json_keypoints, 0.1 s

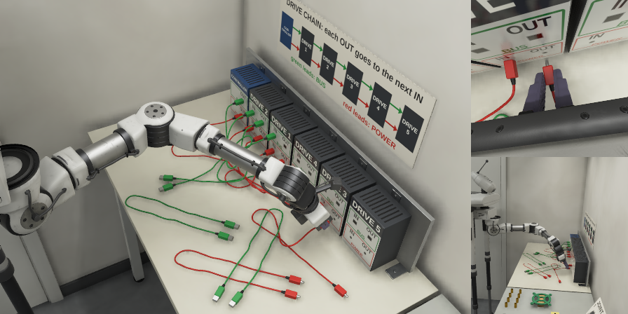R 909 -161 55, 50 2 -86, 5 -100 1, 14. Base. Camera 337 -820 1053, 32 66 -68, 90 -43 1
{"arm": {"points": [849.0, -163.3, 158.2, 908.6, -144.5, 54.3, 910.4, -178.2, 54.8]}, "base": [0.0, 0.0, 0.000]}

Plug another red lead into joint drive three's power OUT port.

{"arm": {"points": [858.5, -164.4, 159.4, 918.0, -151.4, 55.6, 919.0, -171.3, 55.6]}}
